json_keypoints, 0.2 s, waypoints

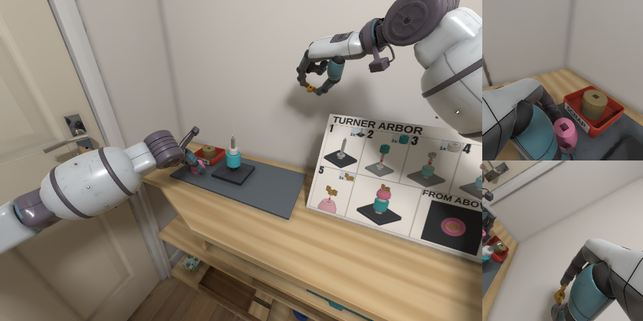R 885 -99 346, 60 9 -79, 38 84 39, 20, tips 22 30 153, 23 85 154, 9 56 78. L 868 290 34, 46 -37 -81, -62 -78 0, 32, tips 21 -22 153, 22 -93 154, 8 -54 91. Base. Head 9 30. Camera 267 14 432, 85 14 -50, 16 -99 0
{"right": {"points": [812.0, -109.4, 440.8, 876.9, -115.3, 338.0, 892.3, -81.8, 353.6], "thumb": [21.7, 30.0, 153.1], "index": [22.7, 85.0, 154.4], "middle": [8.7, 56.0, 78.4]}, "left": {"points": [813.2, 334.8, 131.3, 852.0, 270.3, 34.4, 884.1, 310.5, 34.1], "thumb": [21.4, -21.8, 152.7], "index": [21.7, -93.3, 154.3], "middle": [8.4, -54.1, 90.5]}, "base": [0.0, 0.0, 0.000], "head": [0.159, 0.529]}

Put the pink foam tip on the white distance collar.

{"right": {"points": [812.1, -109.5, 440.7, 879.8, -109.1, 340.8, 889.4, -88.1, 350.6], "thumb": [23.3, 44.1, 150.1], "index": [24.8, 71.5, 151.4], "middle": [8.7, 56.0, 78.3]}, "left": {"points": [813.2, 334.8, 133.3, 856.9, 276.5, 36.3, 879.2, 304.3, 36.2], "thumb": [22.4, -36.8, 150.7], "index": [22.7, -79.4, 152.3], "middle": [8.4, -54.1, 86.5]}}
